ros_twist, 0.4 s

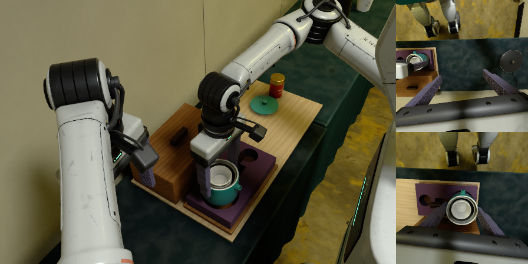R 427 -68 119, 0 0 -100, 22 98 0, 90. L 480 180 297, 0 0 -100, 0 100 0, 128. Base. Camera 208 391 814, 35 -59 -73, -88 -47 -4

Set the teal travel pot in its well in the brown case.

right_twist: {linear: {x: -0.002, y: 0.002, z: -0.009}, angular: {x: 0.00, y: 0.00, z: 0.01}}
right_gripper: {position: 0.081}
left_twist: {linear: {x: 0.000, y: 0.000, z: 0.000}, angular: {x: 0.00, y: 0.00, z: 0.00}}
left_gripper: {position: 0.128}
cmd_vel: {linear: {x: 0.000, y: 0.000}, angular: {z: 0.000}}
